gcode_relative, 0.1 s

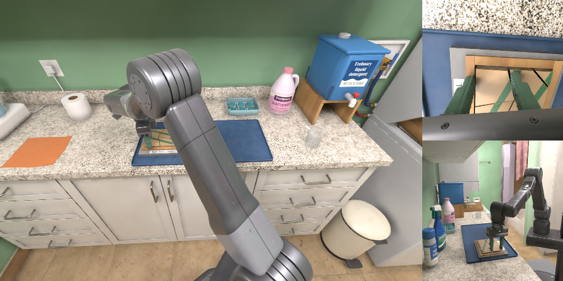R 267 600 920, 4 4 -100, 70 71 5, 48. Camera -100 49 1466, 62 41 -67, 55 -84 0

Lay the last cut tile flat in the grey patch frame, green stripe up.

G91 G1 X0.5 Y0.5 Z0.0 A-0.1 B0.0 C0.0 S63.2
